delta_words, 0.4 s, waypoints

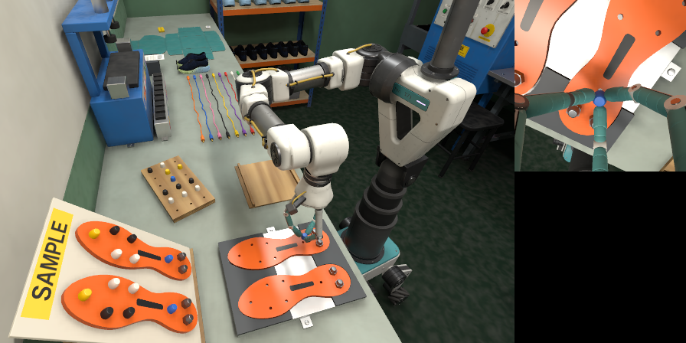R 135 629 448, 0 100 0, -28 0 96, 12, tips 0 -13 199, 11 6 200, -10 6 199. Base. Camera 1529, 1 67 74, 100 -2 0

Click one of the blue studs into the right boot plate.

R down 12 away 1 close 12t500505498i493496498m506496498 B500500500
